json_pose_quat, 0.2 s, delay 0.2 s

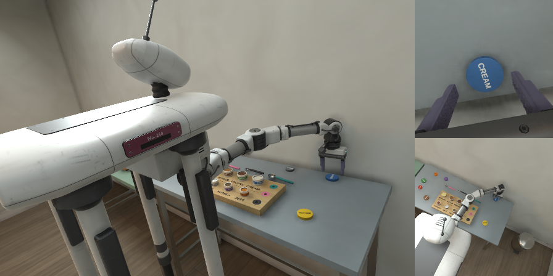R 871 -269 48, -1 -1 -100, 0 100 -1, 75. Base. Camera -254 -603 649, 66 68 -31, 67 -72 -16
{"arm": {"position": [0.871, -0.269, 0.048], "rotation": [0.003, 0.001, -1.000, 0.005], "gripper": 0.075}, "base": [0.000, 0.000, 0.000]}

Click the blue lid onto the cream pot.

{"arm": {"position": [0.871, -0.267, 0.037], "rotation": [0.002, 0.001, -1.000, 0.006]}}
